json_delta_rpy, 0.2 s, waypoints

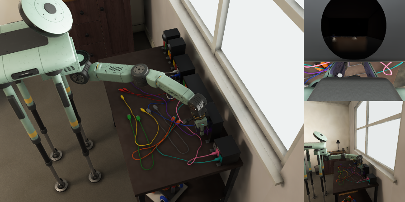R 737 -519 71, 17 -2 -99, -4 -100 1, 19. Base. Camera 219 -1357 1483, 19 61 -77, 95 -32 -3

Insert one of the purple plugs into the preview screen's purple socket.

{"arm": {"position": {"x": 12.3, "y": -1.4, "z": 1.0}, "rotation": {"roll": -0.1, "pitch": -1.6, "yaw": 0.0}, "grip": 0.00}, "base": {"forward": 0.1, "left": -0.1, "turn_left": 0.0}}
